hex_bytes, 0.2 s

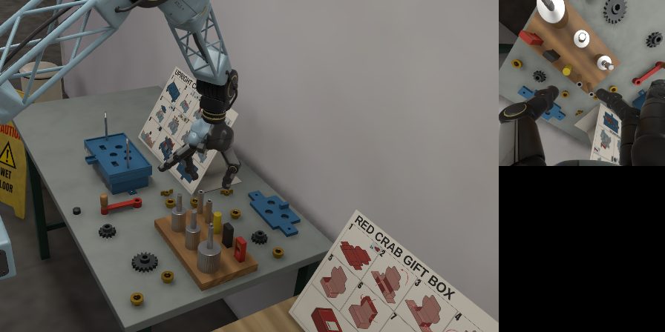R -36 778 1209, -3 100 0, -96 -3 29, 68, tips 0 -55 176, 30 121 160, 0 37 178, -30 121 160. Base. Camera 973, 5 52 85, 100 -10 0

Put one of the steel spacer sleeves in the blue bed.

6A88F092D7DC80271DA5D80084A800800800800800801801800800800800800800
